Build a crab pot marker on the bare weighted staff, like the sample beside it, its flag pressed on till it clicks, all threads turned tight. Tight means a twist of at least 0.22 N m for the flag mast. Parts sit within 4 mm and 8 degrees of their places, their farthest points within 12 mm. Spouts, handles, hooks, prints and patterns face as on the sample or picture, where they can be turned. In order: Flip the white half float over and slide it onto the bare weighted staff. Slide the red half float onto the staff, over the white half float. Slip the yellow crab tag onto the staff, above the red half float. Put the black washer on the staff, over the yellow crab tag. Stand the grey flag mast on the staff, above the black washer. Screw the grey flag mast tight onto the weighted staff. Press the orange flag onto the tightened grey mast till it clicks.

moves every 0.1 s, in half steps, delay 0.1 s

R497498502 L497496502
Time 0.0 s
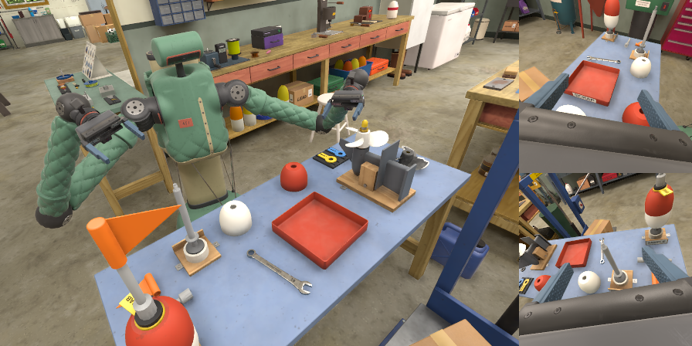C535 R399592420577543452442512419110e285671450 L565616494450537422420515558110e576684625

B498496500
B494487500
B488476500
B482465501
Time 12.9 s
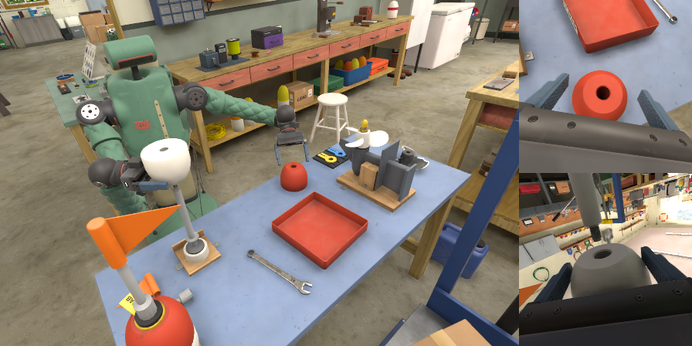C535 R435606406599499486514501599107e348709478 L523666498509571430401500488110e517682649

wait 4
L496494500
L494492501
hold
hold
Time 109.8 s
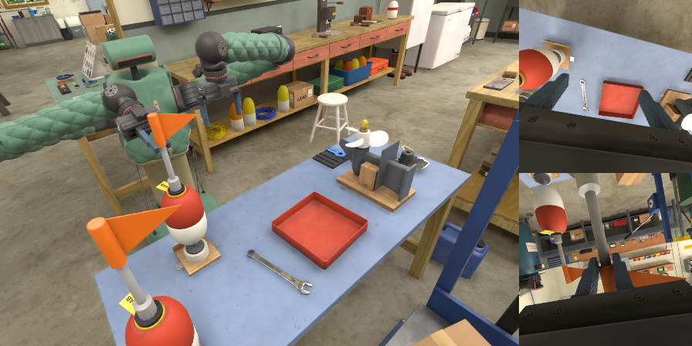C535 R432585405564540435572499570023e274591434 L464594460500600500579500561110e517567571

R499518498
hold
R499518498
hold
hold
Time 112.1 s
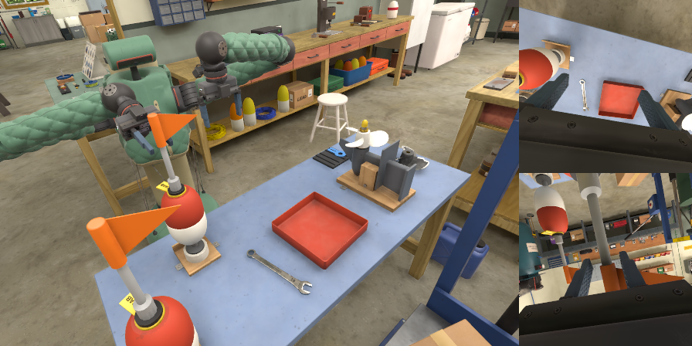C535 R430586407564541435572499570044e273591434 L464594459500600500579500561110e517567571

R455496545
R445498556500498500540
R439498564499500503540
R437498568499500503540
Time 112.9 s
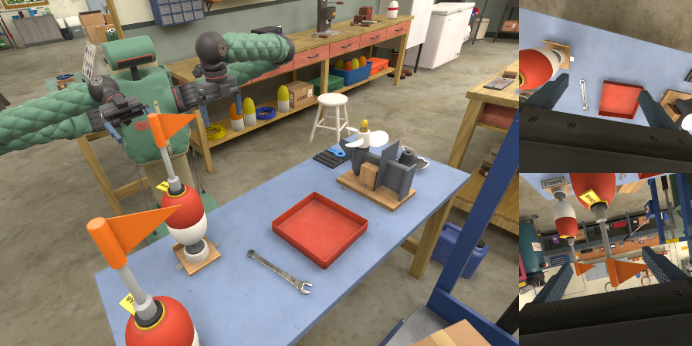C535 R406585432564540435572500570110e253589439 L464594459500600500579500561110e517567571

R465498538e475498509
R478498528
R488498515
hold
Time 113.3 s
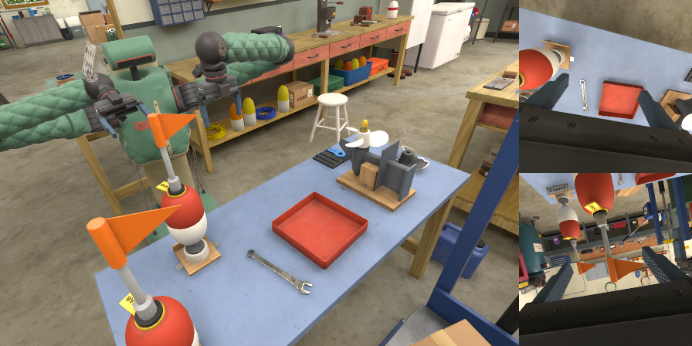C535 R400586440564541435572499570110e247587441 L464594459500600500579500561110e517567571

hold
hold
hold
hold
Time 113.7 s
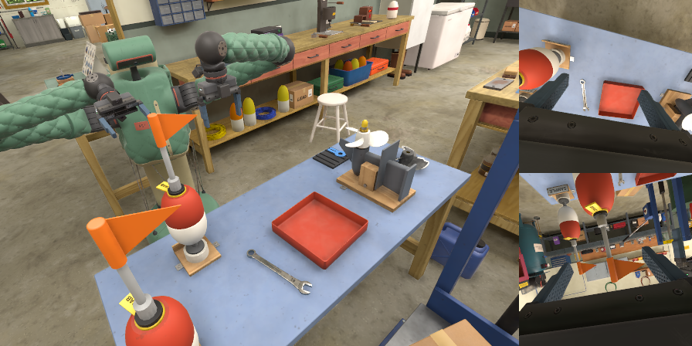C535 R400586440564541435572499570110e246587441 L464594459500600500579500561110e517567571

hold
hold
hold
hold
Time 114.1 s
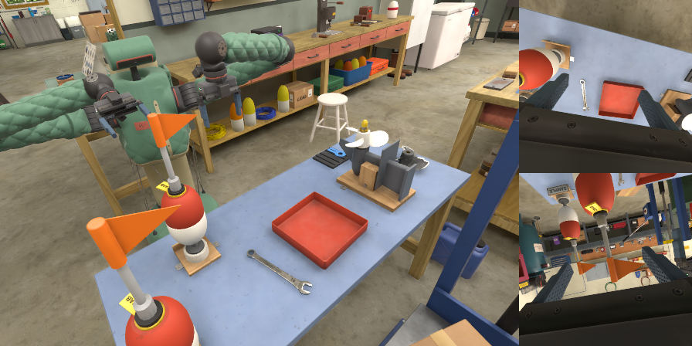C535 R400586440564541435572499570110e246587441 L463594459500600500579500561110e517567571

done
